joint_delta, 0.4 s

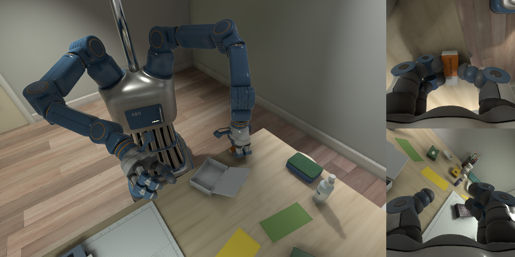R joints 28 85 70 76 38 -17 -75, 745 24 159, 79 55 -26, 59 -59 56, 50, tips 0 -37 116, 15 36 118, -15 35 118. L joints 38 64 48 69 111 -70 -160, 587 315 20, 2 0 -100, -100 -1 -3, 17, tips 0 21 107, 15 -19 109, -15 -19 109. Torso joints 74. Camera 1069 47 608, -73 16 -67, 27 96 -6

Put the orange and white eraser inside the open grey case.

R500500500500500500500501t500500500i500500500m500500500 L498493504499505492497485t500497498i500503498m500503498
